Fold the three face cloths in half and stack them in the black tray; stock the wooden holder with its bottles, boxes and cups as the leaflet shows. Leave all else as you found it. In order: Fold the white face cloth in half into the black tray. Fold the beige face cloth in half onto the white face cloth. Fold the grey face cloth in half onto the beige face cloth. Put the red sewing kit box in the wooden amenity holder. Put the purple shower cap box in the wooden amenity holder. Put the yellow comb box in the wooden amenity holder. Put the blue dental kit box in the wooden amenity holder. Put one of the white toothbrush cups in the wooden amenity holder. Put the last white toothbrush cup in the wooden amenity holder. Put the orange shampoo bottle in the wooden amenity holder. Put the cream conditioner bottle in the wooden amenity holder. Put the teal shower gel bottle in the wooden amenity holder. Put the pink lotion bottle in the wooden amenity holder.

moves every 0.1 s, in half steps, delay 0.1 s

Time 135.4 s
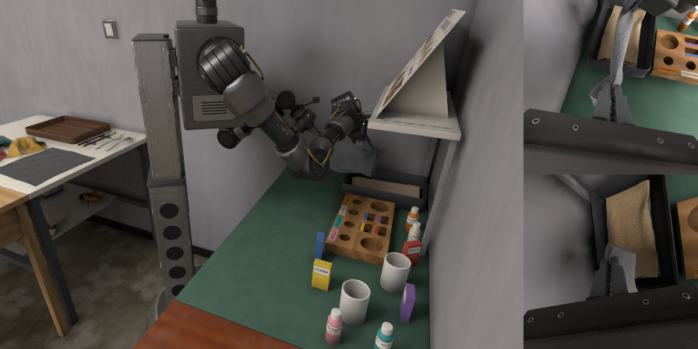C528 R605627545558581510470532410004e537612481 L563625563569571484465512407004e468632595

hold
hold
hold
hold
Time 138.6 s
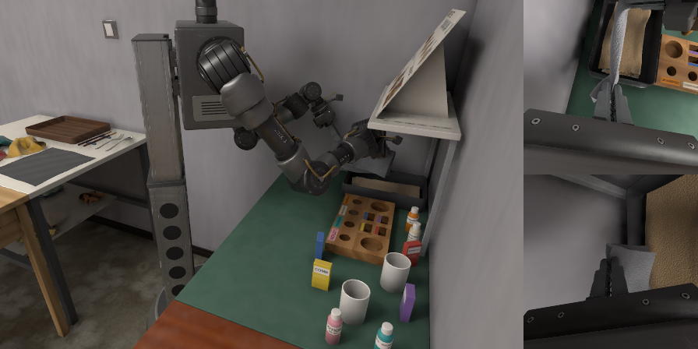C528 R624629546561557555489575434004e536614466 L581625565556581481462504408004e490625581

R551504490505498503500 L548498494509500509500
R558502487505498503500 L554498489509500509500
R560504484506498502500 L558498487509498509500
R563502483508498503500 L561498486508498506500
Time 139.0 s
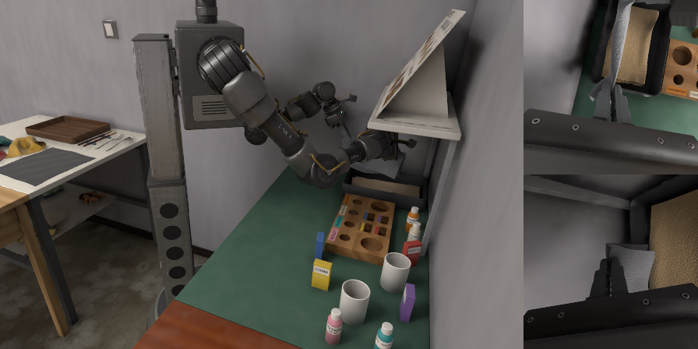C528 R635630544558557558489577437004e543608467 L592625563551585486463507408004e502620582

R559504485505496503500 L558498487508498506500
R555502487505498503500 L552498488509500509500
R547502489505498503500 L546498491509500509500
R537502492505498503500 L536498491509498509500
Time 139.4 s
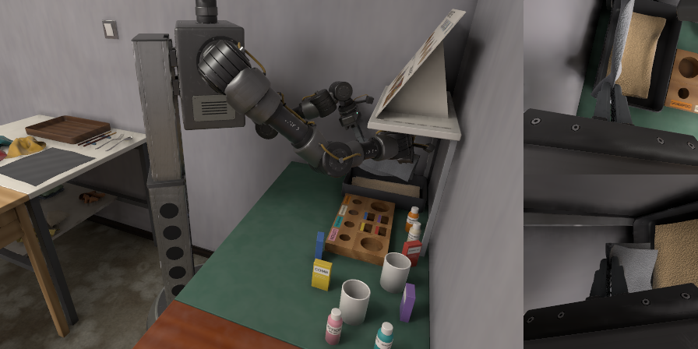C528 R646631542555556562488579439004e551599469 L603625561546588491463510408004e512612579

R525504496505498503500 L525498493510498507500
R516506499502500501500 L512504496509498509500
R507508500492504497500 L503518502506500512500
R499510502487506494500 L496532502507500515500
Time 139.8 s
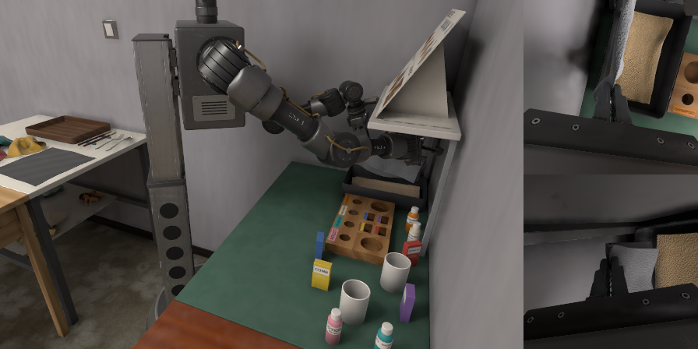C528 R650633541555557561488577438004e554595471 L607628560539592497463513408004e517607579

R496512502486508492500 L493548503509500516500
R494510501489508492500 L493542503506498512500
R496504502 L496522502503500507500
L497506500500500503500
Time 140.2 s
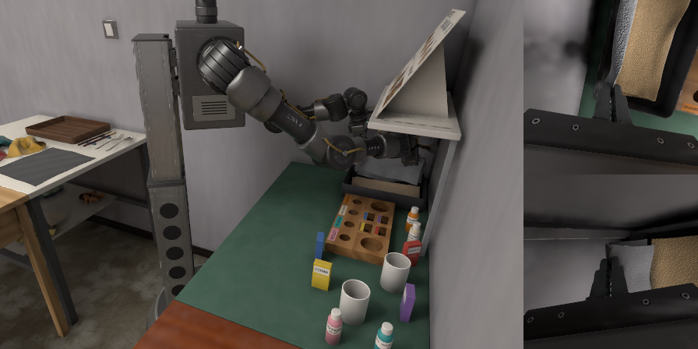C528 R649634542560559555488574434004e552599471 L606634561532595501462513408004e518606578

hold
L500498500
hold
hold
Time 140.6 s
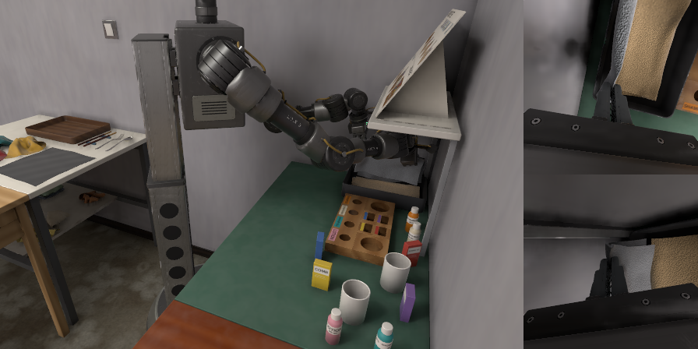C528 R649634542560559555488574434004e552599472 L606634560532595501462513408004e518606578

hold
hold
hold
hold
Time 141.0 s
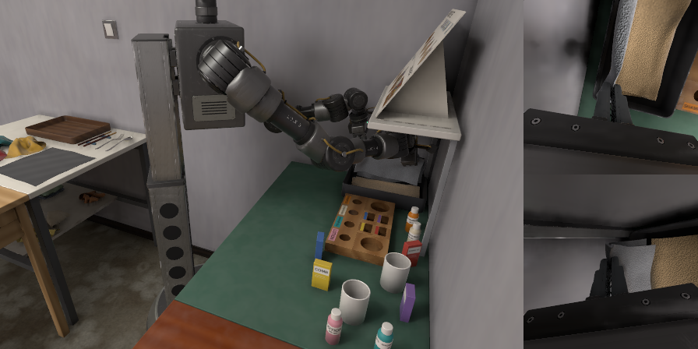C528 R649634542560559555488574434004e552599472 L606634560532595501462513408004e518606578

hold
hold
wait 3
Le495506504
hold
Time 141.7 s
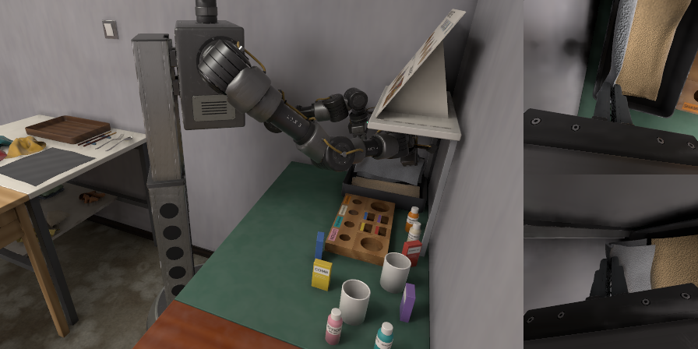C528 R649634542560559555488574434004e552599471 L606634560532595501462513408004e518607579

hold
hold
hold
R500502500494502501500 L500502500502500501500
R500504500490504500500 L500504500503500502500
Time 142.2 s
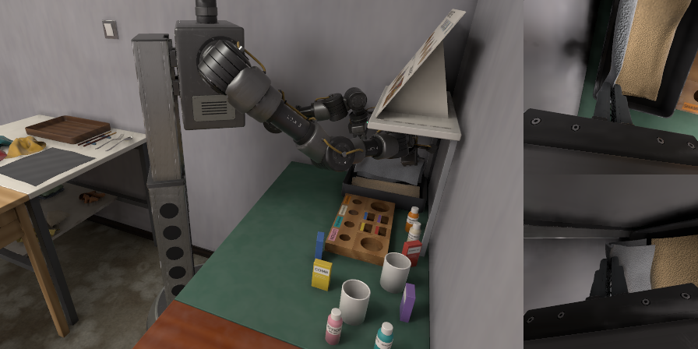C528 R649634541560559554488573433004e552599472 L606634560532595501462513408004e517607579

R499504502487506501500 L500504500502500504500
R499506502487506501500 L500506500
R500508500486504500500 L498506499500500503500
R500510497486504500500 L498508499502500504500
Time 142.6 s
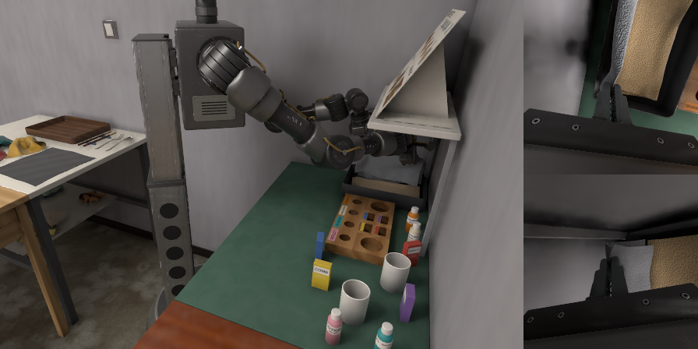C528 R649635542561563547485568428004e552598474 L606636560530595502462513408004e518606578

R500508497484506501500 L498508499502500504500
R501508498484506501500 L501508498502498504500
R501508498486506500500 L498510499502498504500
R500510497487504501500 L498510499
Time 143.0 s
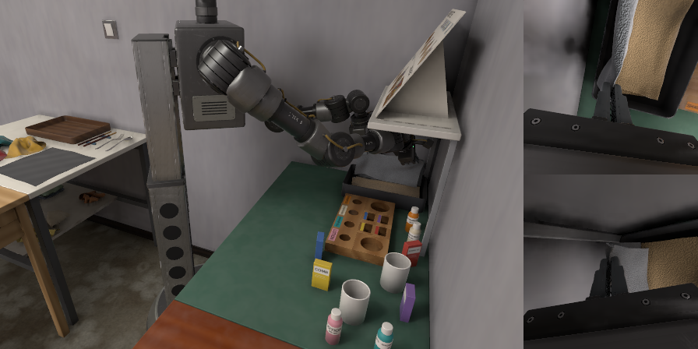C528 R649638541563568537482559421004e552597476 L606638560527596503462514408004e519605578

R497512493489502505500 L496512495e495506504
R495512489489502509500 L494514491e493508503
R493516485490502510500 L492516487e494506498
R491516481490502510500 L491516481e496504495
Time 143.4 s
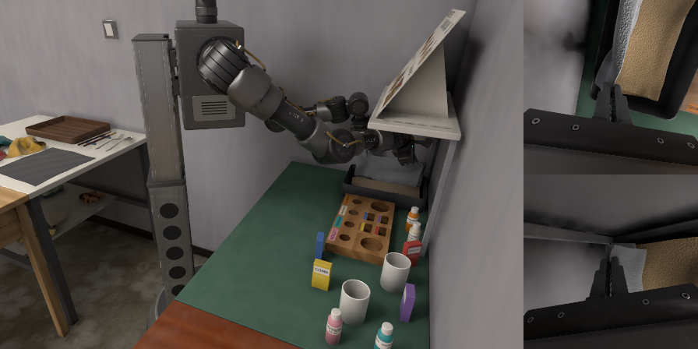C528 R648640540560573532478553418004e553595477 L605640559526596504462514408004e518606578

R492516477490502510500 L491516479e495506494
R492516477489502512500 L489516478
R492516480489502509500 L491516479
R491516481485502507500 L491516481
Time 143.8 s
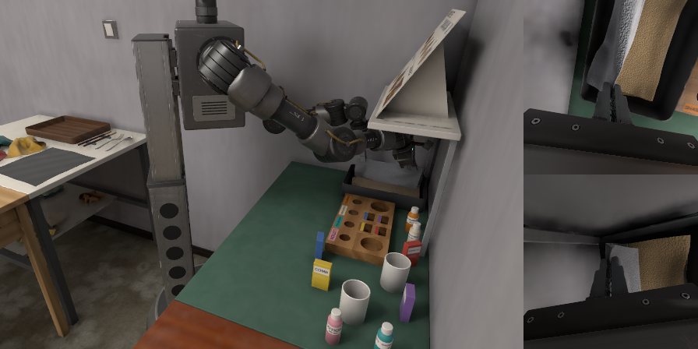C528 R647643535555579526474546415004e554594477 L603643554526596503462514408004e517608577

R491518481484504506500 L491516484
R493516483485504507500 L491516484
R491516484485504507500 L493516483
R491516484484504506500 L491516481
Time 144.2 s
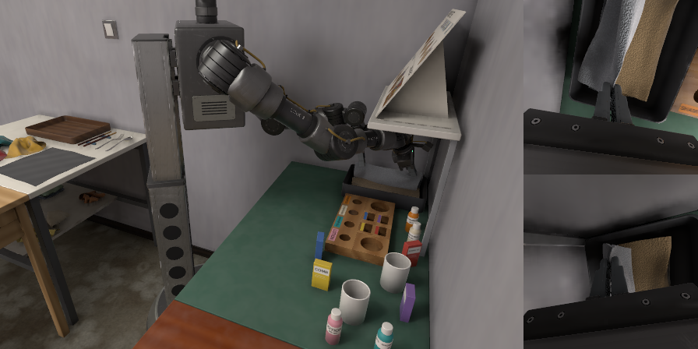C528 R645647532552584517470536412004e555593478 L601647551527596504462514408004e515608576

R493518483484504506500 L491518481
R493518483485504507500 L490518483
R491518481493502507500 L493518483502500501500
R491520481499500509500e503496492 L493520483503500500500
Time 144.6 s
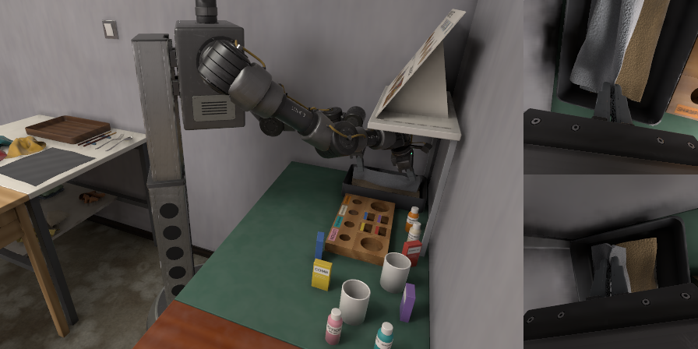C528 R643651528548587507466526409004e555592480 L599651547526596504462514409004e514609575

R491522479503498510500e504498488 L492520480
R492522480505498511500 L491522481503500500500
R493522483506498509500 L493522483503500500500
R493522483504498508500 L491520484504500498500
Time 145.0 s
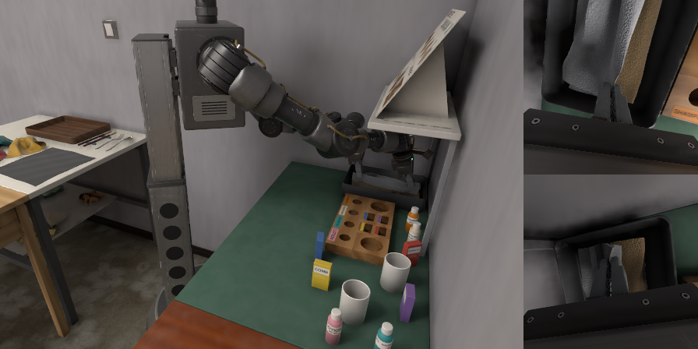C528 R642655524543590510466526410004e556592478 L598655543527596506462516409004e514609574

R491520484500500507500 L491520484504500498500e502500504
R493520485494502505500 L493518485504500498500
R495518487492502504500 L494518488504500498500
R495516489492502501500 L495516489
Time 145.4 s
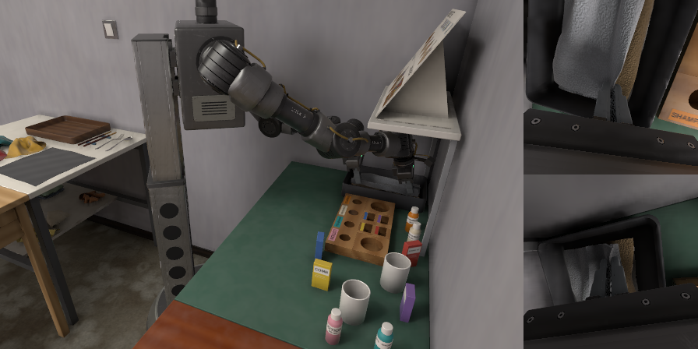C528 R640660521538592508464523409004e556591478 L597660540528596509463520409004e514609574

R496508492 L497510493501498498500
R498504496497500500500
L498500499
hold
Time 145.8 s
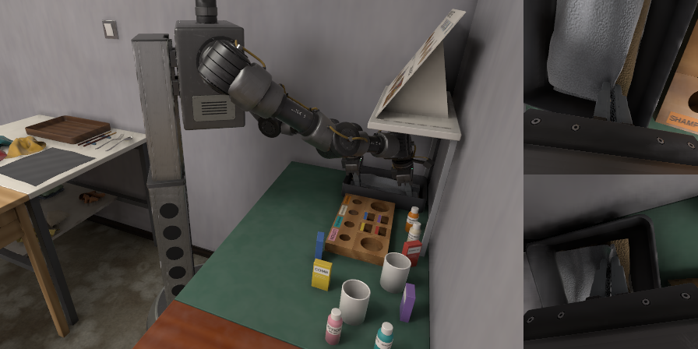C528 R640661520538592506464521409004e556592478 L596661539529595510463520409004e514609574

hold
hold
R498500496 L498500496
R497500490 L497500493
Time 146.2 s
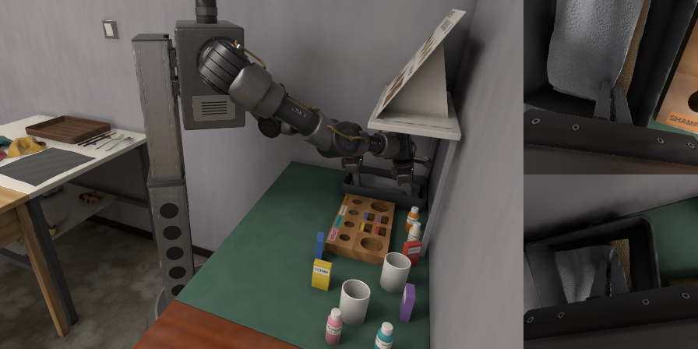C528 R639661520538592506464521409004e556592478 L596661539529595510463520409004e514610574

R495502487 L496500492
R495500487 L496500492
R496500488 L495500494e505496503
R498500489 L496500495
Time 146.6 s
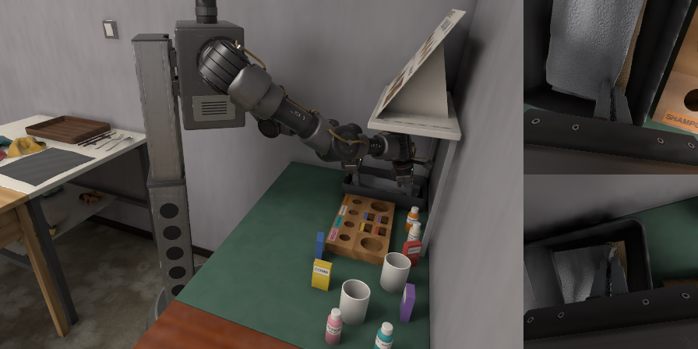C528 R639661517538592506464521409004e555594475 L595661537529595510463520409004e514609573

R497502493 L498500499
hold
hold
hold
hold
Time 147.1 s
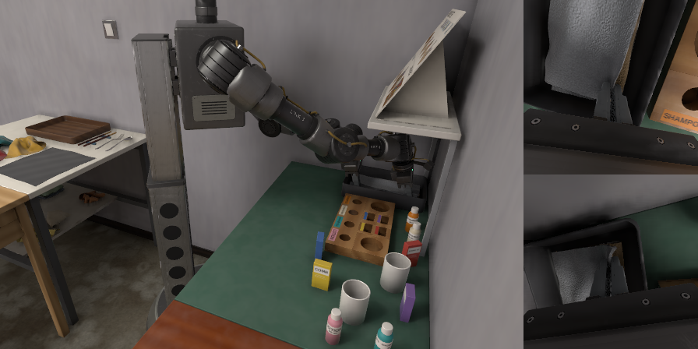C528 R638661517538592506464521409004e555594474 L595661537529595510463520409004e514609574

R500500500499500502510 L500500500499500502510
R500500500500500500507 L500500500497502500507
hold
R501500498 Le505498506
R502498501498500499508 L500498500498500499511
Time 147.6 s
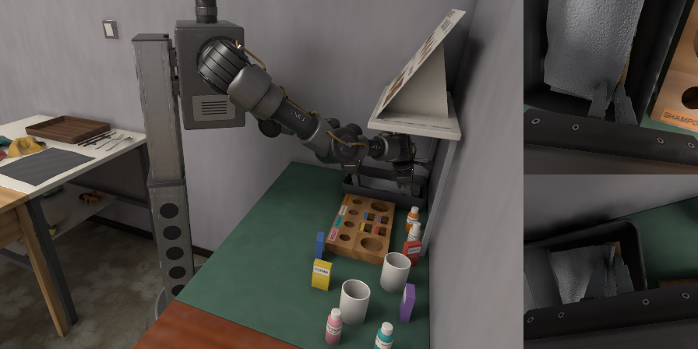C528 R638661516538592506464521409011e555594474 L595661537529595508462519409011e514609574

R500498500 L502498501497500500500
L500500500496500502500
R500498500 L498498499497500500500
R500498500
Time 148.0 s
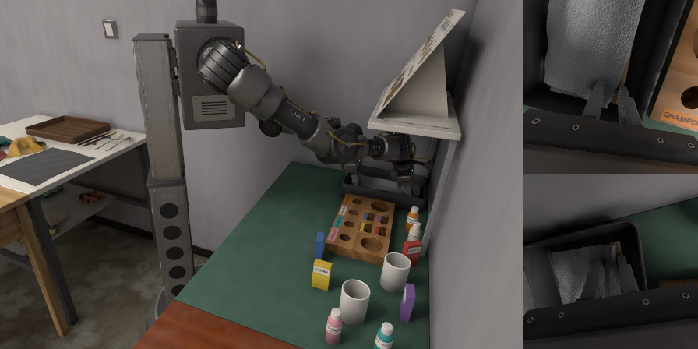C528 R638661516538592506464521409022e555595474 L595661537529596506462517409022e514609574

L500498500
R498498499 L500498500
R500494497 L498494496
R499492494 L497492493
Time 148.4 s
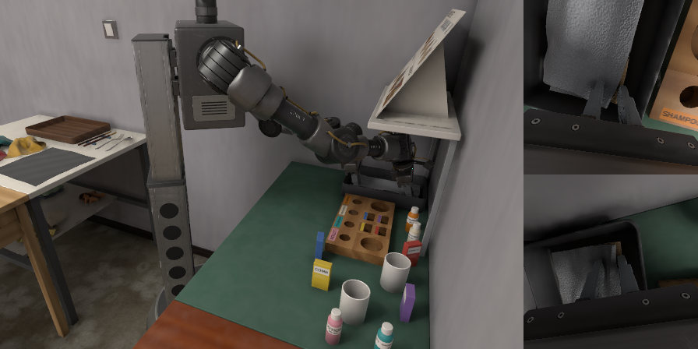C528 R638660516538592506464521409022e554595474 L595660537529596506463517409022e514609574

R497488493 L497488490
R497484493 L496484492e504496498
R497480493501500496500 L494480491498500499500e502498501
R496478495500500490500 L496478495498500496500
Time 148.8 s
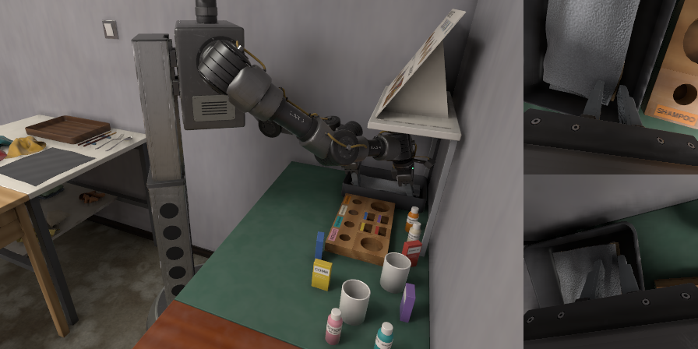C528 R638657515540592506464521409022e554596471 L594657535529595506463517409022e514609574

R494478498498500486500 L495478497498500496500
R493474500499502484503 L493474500499500494503
R492474504503500482500 L494472505502500490500
R491470509509498480500 L493470510509500484504
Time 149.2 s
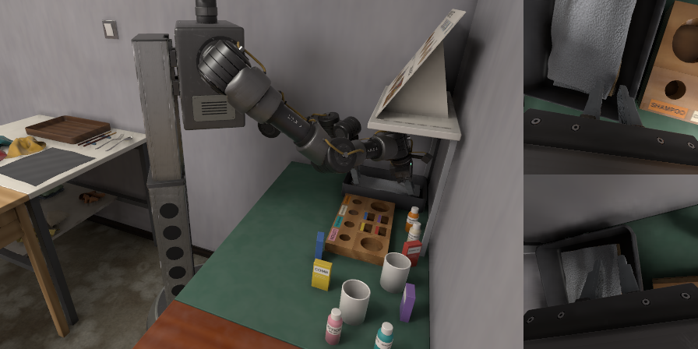C528 R637652515549587506466525409025e550602466 L593652535534594506463519409025e512611575

R491468513512498479500 L493468517512498479500
R489466516512498479500e485516462 L492466519512498479500
R494476513508498486500 L492478514
R497490505 L497490505503500495500
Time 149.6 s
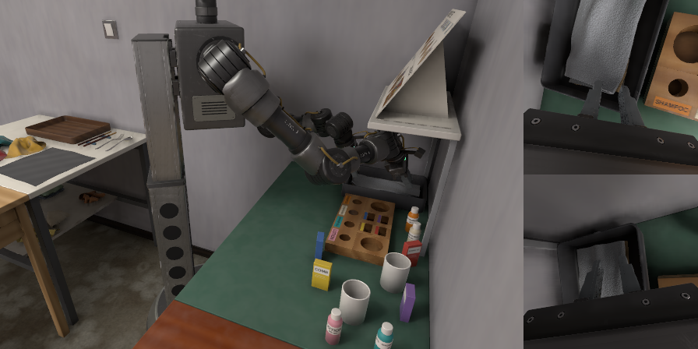C528 R635646517560579512472535411025e547605459 L592646538545588513467529410026e512612583

hold
L502500501500500500500
L500500500
hold
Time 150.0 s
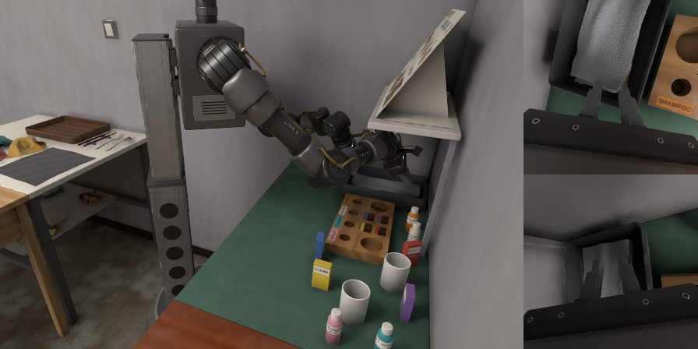C528 R635646518560579513472536411025e546605458 L592646538546588513468530410026e512612583

hold
R470502511488498496504 L475498512491492496511
R440506519479494492508 L450496523481484492522
R422506524472492490500 L435496530476480488500
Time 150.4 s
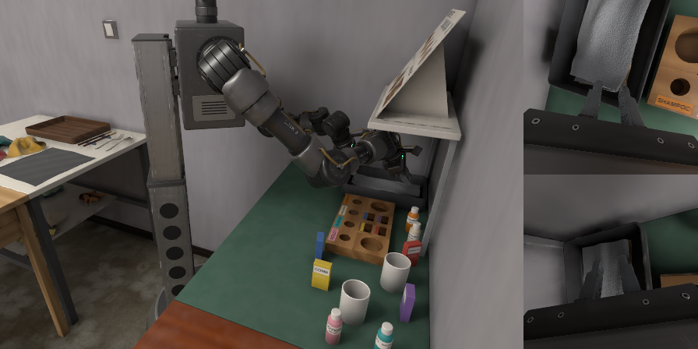C528 R629646519562578508475530408028e545607457 L587645540547588510473525407033e507616586

R423502519472492490509 L435494530476480488526
R432502513471492492500 L440494526475480490500
R441502505471492492504 L444496524475480490511
R452500498471492492500 L447496524476480488500
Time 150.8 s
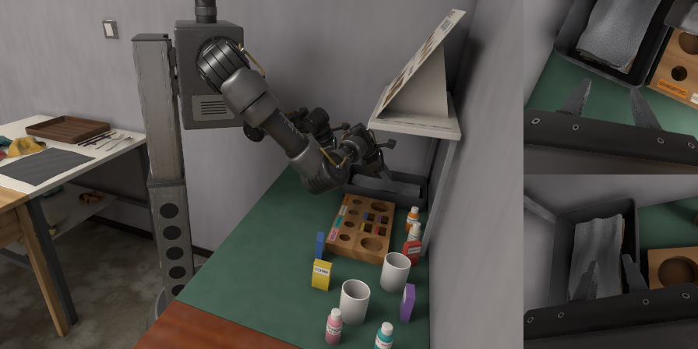C528 R616646522566575498481514403040e545607455 L575644545553585503486512402066e494624596

R460498494474494492500 L447496524480482491506
R465498490483494496500 L450496523486494492500
R470498484493496500500 L449498520493506495505
R471498475499496502500 L452496520498512496500
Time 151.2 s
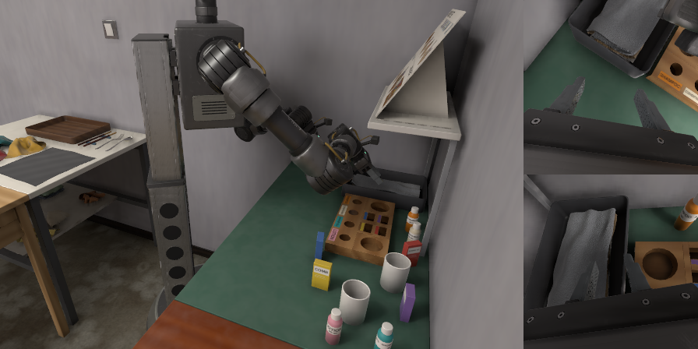C528 R608646521570571490486500401041e546606452 L565643550558581497495500400081e483627606

R470496469500498503500 L453496518501512496506
R468494463500498503500 L455496519501512496500
R465494459500496503500 L455496522501514496506
R466492451499496502500 L455498519500514497500
